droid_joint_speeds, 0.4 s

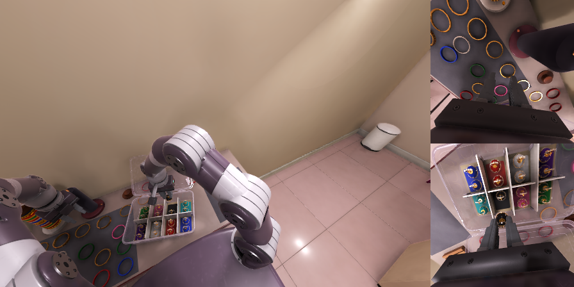R joints -33 22 25 94 -1 39 51, 395 25 978, 0 -1 -100, 30 95 -1, 19. L joints 26 31 19 83 0 47 -161, 464 383 989, -1 0 -100, 71 -71 0, 30. Torso joints 738. Base. Camera 16 -34 1618, 64 -32 -70, -44 -90 0

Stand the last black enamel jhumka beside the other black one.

[0.01, 0.13, 0.09, -0.02, 0.01, -0.21, -0.02, 1.00, 0.00, 0.00, 0.00, 0.00, 0.00, 0.00, 0.00, 0.68, 0.000, 0.000, 0.000, 0.000]
